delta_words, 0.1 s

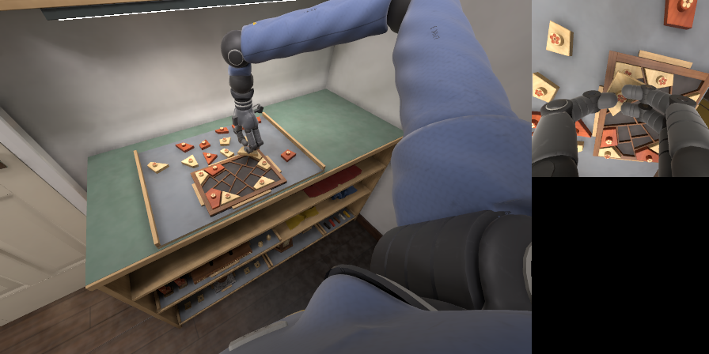R -74 526 664, 1 100 -3, 63 -3 -78, 5, tips 0 -16 158, 15 11 160, -15 12 160. Base. Camera 1434, 0 73 69, 100 0 0

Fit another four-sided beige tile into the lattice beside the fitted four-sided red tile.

R left 37 down 1 near 30 tipnear 1 cw 20 tipright 1 close 3t500502499i500499500m500498499 B500500500
